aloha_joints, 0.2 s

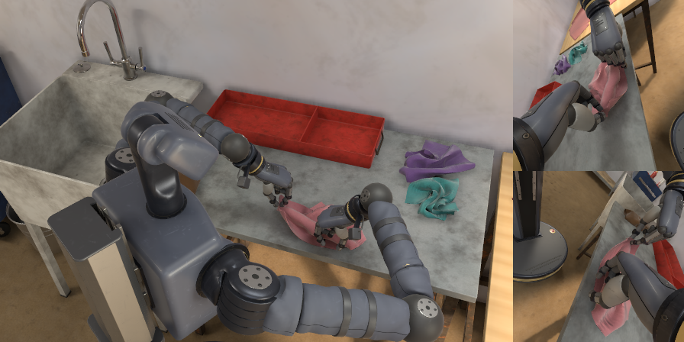R joints 69 41 -76 104 105 -74 -58, 430 -88 38, 1 -3 -100, -43 90 -3, 16, tips 15 25 124, 15 69 125, 7 43 74, -10 40 66, -22 39 60. L joints 77 50 -83 138 54 -71 53, 400 84 82, -1 1 -100, -79 61 1, 0, tips 15 -40 123, 16 -55 124, 6 -45 63, -10 -43 56, -22 -42 51. Torso joints 606. Base. Camera -229 -694 1141, 43 59 -68, 77 -63 -6
[1.342, 0.877, -1.444, 2.407, 0.938, -1.240, 0.928, 0.00, 0.015, -0.040, 0.123, 0.016, -0.055, 0.124, 0.006, -0.045, 0.063, -0.010, -0.043, 0.056, -0.022, -0.042, 0.051, 1.209, 0.723, -1.319, 1.814, 1.830, -1.296, -1.017, 0.17, 0.015, 0.025, 0.124, 0.015, 0.069, 0.125, 0.007, 0.043, 0.074, -0.010, 0.040, 0.066, -0.022, 0.039, 0.060, 0.606, 0.000, 0.000, 0.000]

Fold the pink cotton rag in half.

[1.342, 0.877, -1.444, 2.407, 0.939, -1.240, 0.928, 0.00, 0.019, -0.069, 0.109, 0.022, -0.027, 0.109, 0.006, -0.045, 0.063, -0.010, -0.042, 0.056, -0.021, -0.041, 0.051, 1.207, 0.717, -1.321, 1.808, 1.828, -1.298, -1.026, 0.16, 0.015, 0.025, 0.124, 0.016, 0.068, 0.125, 0.007, 0.043, 0.074, -0.010, 0.040, 0.066, -0.021, 0.039, 0.060, 0.606, 0.000, 0.000, 0.000]
